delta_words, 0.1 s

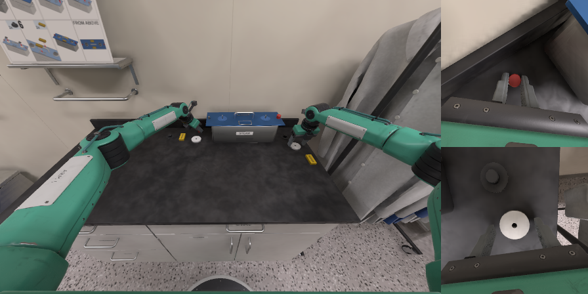R 411 512 607, -2 98 19, 100 0 10, 69. L -131 519 748, 36 84 40, 73 1 -68, 21. Base. Head 0 41. Camera 537, 0 66 75, 100 0 0

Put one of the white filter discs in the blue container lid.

R down 3 tipaway 0 L right 0 close 9 B500500500
